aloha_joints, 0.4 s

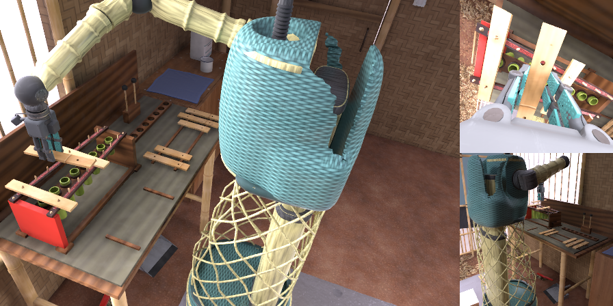R joints 107 -6 63 80 114 67 73, 692 293 283, -1 -1 -100, 8 -100 1, 35. Torso joints 829. Base. Camera -58 1007 1084, 16 -75 -64, -95 -28 10
[1.868, -0.111, 1.102, 1.404, 1.983, 1.167, 1.279, 0.32, 0.829, 0.000, 0.000, 0.000]

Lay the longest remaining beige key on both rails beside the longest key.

[1.818, -0.228, 1.088, 1.271, 1.995, 1.158, 1.395, 0.25, 0.829, 0.000, 0.000, 0.000]
